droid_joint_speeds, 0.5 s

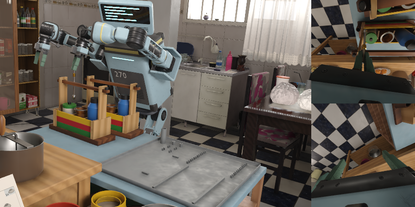R joints 150 64 -109 107 -84 92 -119, 493 -375 1111, 23 -8 -97, 34 94 1, 110. L joints 141 4 -95 86 100 -81 65, 492 -75 1120, 29 -9 -95, 30 95 0, 7. Torso joints 429. Base. Camera 1800 1313 1397, -82 -52 -23, -55 83 7

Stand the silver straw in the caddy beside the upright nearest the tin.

[0.00, 0.00, 0.00, 0.00, 0.00, 0.00, 0.00, 0.00, -0.13, -0.27, -0.06, -0.27, -0.09, 0.06, 0.02, 1.00, 0.000, 0.000, 0.000, 0.000]
